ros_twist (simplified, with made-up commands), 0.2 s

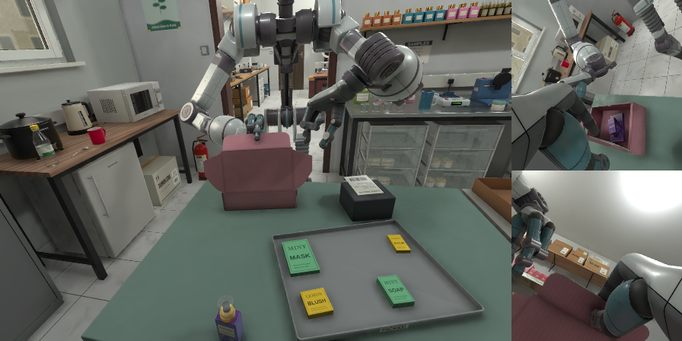R 683 -101 219, 98 8 -17, 17 1 99, 0, tips 22 53 151, 24 72 154, 9 54 83. L 715 76 228, 30 -29 -91, 69 72 -1, 20, tips 21 -30 154, 23 -86 155, 9 -55 93. Base. Camera 1409 -10 479, -89 -12 -45, -10 99 -7

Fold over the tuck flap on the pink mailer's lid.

right_twist: {linear: {x: -0.007, y: 0.000, z: -0.042}, angular: {x: 0.02, y: -0.18, z: 0.01}}
right_gripper: {position: 0.000}
right_thumb: {thumb_x: -0.002, thumb_y: -0.006, thumb_z: 0.005}
right_index: {index_x: 0.000, index_y: 0.000, index_z: 0.000}
right_middle: {middle_x: 0.000, middle_y: 0.003, middle_z: -0.008}
left_twist: {linear: {x: 0.000, y: 0.000, z: 0.000}, angular: {x: 0.00, y: 0.00, z: 0.00}}
left_gripper: {position: 0.020}
left_thumb: {thumb_x: 0.000, thumb_y: 0.000, thumb_z: 0.000}
left_index: {index_x: 0.000, index_y: 0.000, index_z: 0.000}
left_middle: {middle_x: 0.000, middle_y: 0.000, middle_z: 0.000}
cmd_vel: {linear: {x: 0.000, y: 0.000}, angular: {z: 0.00}}
